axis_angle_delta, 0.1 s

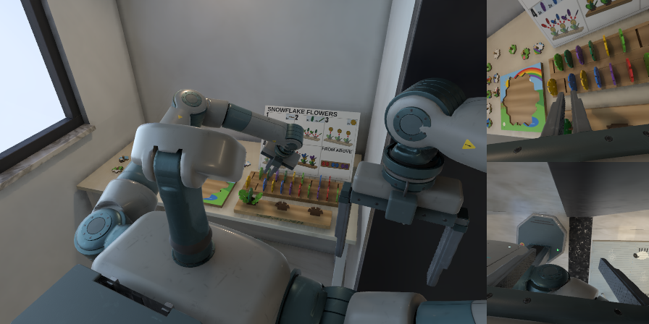R 186 -277 421, 0 0 -100, 0 -100 0, 128. L 732 153 138, 31 45 -84, 13 -89 -43, 12. Base. Camera -216 -247 845, 74 40 -54, 44 -89 -5

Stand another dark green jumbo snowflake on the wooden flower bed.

right position: 0.0 -0.1 0.0
left position: 5.0 2.3 -0.1; rotation: -0.99 -0.10 0.04 12.0; gripper: 2.2
